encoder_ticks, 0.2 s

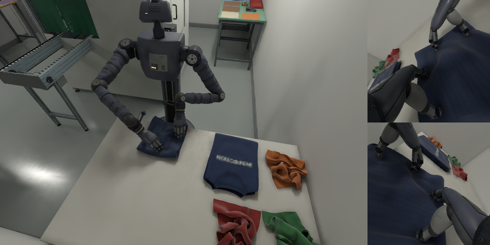R joints 73 16 -95 75 94 -39 -27, 549 69 841, 1 5 -100, 20 98 5, 96, tips 15 -10 123, 21 106 124, 4 107 126, -12 107 121, -28 103 103. L joints 6 39 -36 134 1 -89 57, 412 191 842, 6 1 -100, -99 -15 -6, 94, tips 17 8 122, 21 -96 127, 4 -106 125, -12 -107 122, -28 -104 102. Torso joints 702. Base. Camera 1119 396 1767, -64 -15 -75, -22 98 -1
2880,2236,966,2904,3116,1602,1741,96,15,-10,123,21,106,124,4,107,126,-12,107,121,-28,103,103,2112,2489,1640,3576,2064,1038,2695,94,17,8,122,21,-96,127,4,-106,125,-12,-107,122,-28,-104,102,702,0,0,2048

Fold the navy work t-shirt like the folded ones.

2878,2237,967,2904,3117,1604,1740,96,17,-8,123,21,106,124,4,107,126,-12,107,121,-28,104,103,2112,2490,1640,3574,2066,1038,2694,93,17,8,122,21,-95,127,3,-106,125,-12,-107,122,-28,-104,103,702,0,0,2048
